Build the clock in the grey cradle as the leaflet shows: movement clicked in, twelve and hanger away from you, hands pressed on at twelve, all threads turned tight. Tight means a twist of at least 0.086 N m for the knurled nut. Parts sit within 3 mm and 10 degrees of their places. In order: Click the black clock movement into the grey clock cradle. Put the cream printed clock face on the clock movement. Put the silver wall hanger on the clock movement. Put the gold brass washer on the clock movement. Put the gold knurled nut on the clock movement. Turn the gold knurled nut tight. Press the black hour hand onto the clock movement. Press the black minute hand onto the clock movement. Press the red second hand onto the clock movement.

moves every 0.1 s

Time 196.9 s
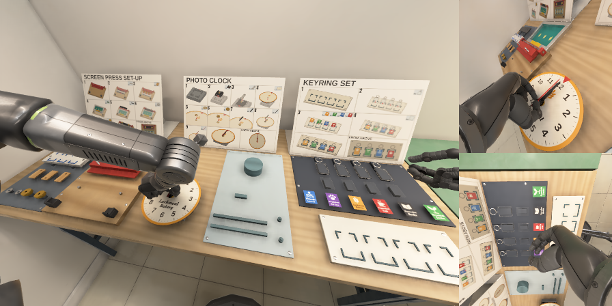C543 R611572313444550566532587462009t515535624i523559625m506559625r490541566l478539560e635554219 L451600315497600501592503460000t518464606i519447608m507455563r490457556l478458551e405522295 E510532

L498503500
L499504499
L499504499
L499503499
hold
L499502500
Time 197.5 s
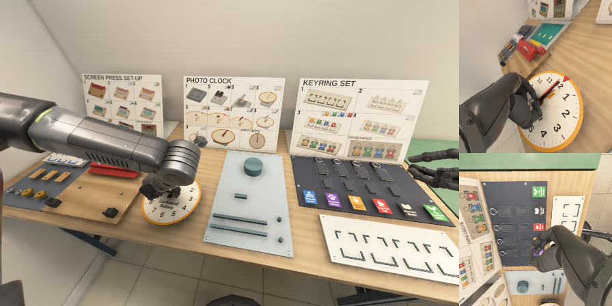C543 R611572313444550566532587462009t515535624i523559625m506559625r490541566l478539560e635554219 L451601315497600501592503460000t518464606i519447608m507455563r490457556l478458551e405523296 E510532

hold
hold
L499504499
L499506499
L499509499
L499510499
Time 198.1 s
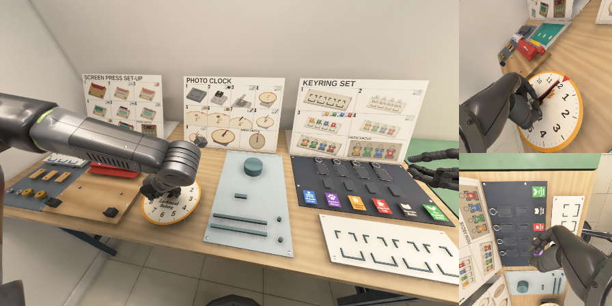C543 R610572313444550566532587462009t515535624i523559625m506559625r490541566l478539560e635554219 L451602316497600502592503460000t518464605i519446607m507455563r490457556l478458551e405523297 E510532

hold
hold
hold
L498504499t501492498i502508497
L498501499i502509497
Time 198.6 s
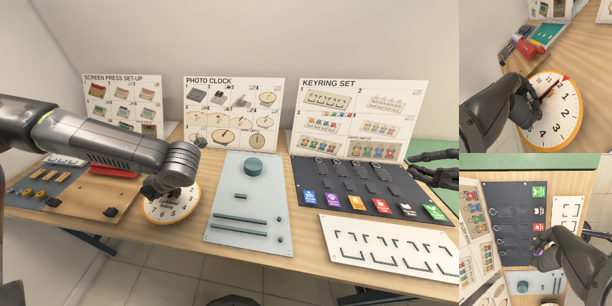C543 R610572313444550566532587462009t515535624i523559625m506559625r490541566l478539560e635554219 L450602315497600501592503460000t518464605i520446607m507455563r490457556l478458551e405523297 E510532

L499498499
L499496500
L499496500
hold
Lt501491495
L499497499
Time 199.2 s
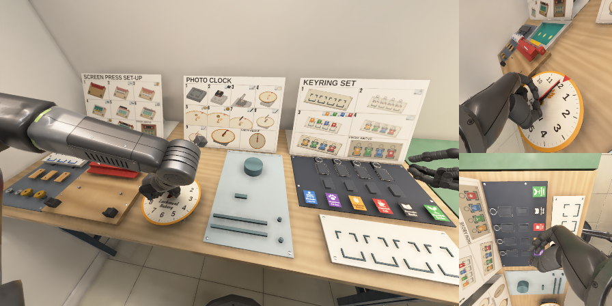C543 R611571312444550566532587462009t515535624i523559625m506559625r490541566l478539560e635554218 L451601315497600501592503460000t518464607i522448609m507455563r490457556l478458551e405523296 E510532

hold
hold
Rt500494500i500506500m500506500 L499498499t501495497i499505496
Rt500488500i500512500m500512500 L499499499t500500499i499500500
Rt500484500i500516500m500516500 Lt500501500i500499500
Rt500484500i500516500m500516500 Lt500502500i501498500
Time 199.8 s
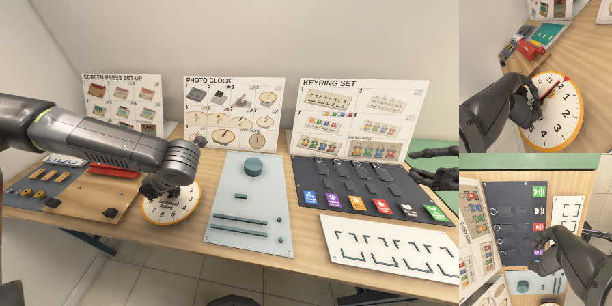C543 R611571312444550566532587462035t515522624i523572625m506573625r490541566l478539560e635554218 L451601315497600501592503460000t518465607i522447609m507455563r490457556l478458551e405523296 E510532

Rt500489500 Lt500503500i501497500
L499498500t500506501i499491500m500501504r500502504l501502502
L499490500t499510500i497487499m500501506l500501503
L499480500501501500500t499513500i496484499r500502507l501502506
L496476501502507500500t498516503i497483499m499500506l500501504e490487487
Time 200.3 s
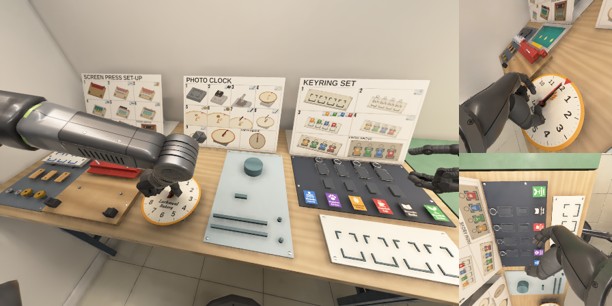C543 R611572313444550566532587462051t515514624i523580625m506580625r490541566l478539560e635554218 L451596315497600502591503459019t517477607i519431608m507456569r490459561l478460555e404521294 E510532

L491477503502515500500t497513505i496486502m499500505
L485481507503525501500t498507503m500501505r500500502l500500502
L481484510504533501500t499502500i497496502r500500502
L479485511505538501500r500500502
L479485511506540500500r500500502l500500501
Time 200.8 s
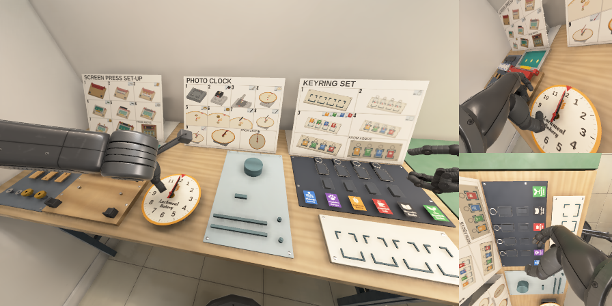C543 R611572313444550566532587462051t515514624i523580625m506580625r490541566l478539560e635554219 L443588320498600508561508421033t515486610i515420610m507457574r490459565l478460558e387523281 E510532

L479486510506540500500e444553446
L479486511506539501500e450563444
L477486511506539501500l501501501
L477485512506539501500
L478485511506540501500
